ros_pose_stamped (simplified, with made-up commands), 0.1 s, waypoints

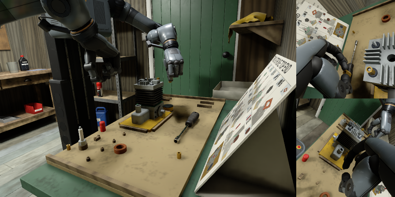R 464 -289 216, 0 0 -100, -5 100 0, 0, tips 17 34 107, 25 58 109, 6 44 75, -13 40 67. L 532 14 170, 0 1 -100, -66 75 1, 0, tips 17 -34 107, 25 -56 108, 6 -45 63, -13 -42 57. Base. Camera 848 -650 301, -53 81 -26, 84 54 -5
right_pose: {position: {x: 0.4638, y: -0.2889, z: 0.2157}, orientation: {x: 0.026, y: -1.000, z: -0.001, w: 0.000}}
right_gripper: {position: 0.0000}
right_thumb: {thumb_x: 0.0174, thumb_y: 0.0344, thumb_z: 0.1073}
right_index: {index_x: 0.0249, index_y: 0.0577, index_z: 0.1091}
right_middle: {middle_x: 0.0056, middle_y: 0.0437, middle_z: 0.0749}
right_ring: {ring_x: -0.0131, ring_y: 0.0403, ring_z: 0.0672}
left_pose: {position: {x: 0.5317, y: 0.0138, z: 0.1697}, orientation: {x: 0.353, y: -0.935, z: -0.004, w: 0.000}}
left_gripper: {position: 0.0000}
left_thumb: {thumb_x: 0.0174, thumb_y: -0.0345, thumb_z: 0.1071}
left_index: {index_x: 0.0247, index_y: -0.0557, index_z: 0.1085}
left_middle: {middle_x: 0.0056, middle_y: -0.0447, middle_z: 0.0631}
left_ring: {ring_x: -0.0135, ring_y: -0.0419, ring_z: 0.0566}
base: {forward: 0.0000, left: 0.0000, turn_left: 0.000}

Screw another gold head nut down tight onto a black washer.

right_pose: {position: {x: 0.4640, y: -0.2889, z: 0.2156}, orientation: {x: 0.025, y: -1.000, z: -0.001, w: 0.000}}
right_thumb: {thumb_x: 0.0174, thumb_y: 0.0343, thumb_z: 0.1073}
right_index: {index_x: 0.0249, index_y: 0.0576, index_z: 0.1084}
right_middle: {middle_x: 0.0056, middle_y: 0.0434, middle_z: 0.0739}
right_ring: {ring_x: -0.0134, ring_y: 0.0404, ring_z: 0.0657}
left_pose: {position: {x: 0.4966, y: -0.0436, z: 0.1953}, orientation: {x: 0.483, y: -0.876, z: -0.004, w: 0.001}}
left_gripper: {position: 0.0003}
left_thumb: {thumb_x: 0.0185, thumb_y: -0.0400, thumb_z: 0.1048}
left_index: {index_x: 0.0248, index_y: -0.0504, index_z: 0.1058}
left_middle: {middle_x: 0.0056, middle_y: -0.0447, middle_z: 0.0630}
left_ring: {ring_x: -0.0133, ring_y: -0.0415, ring_z: 0.0569}
base: {forward: 0.0000, left: 0.0001, turn_left: 0.000}
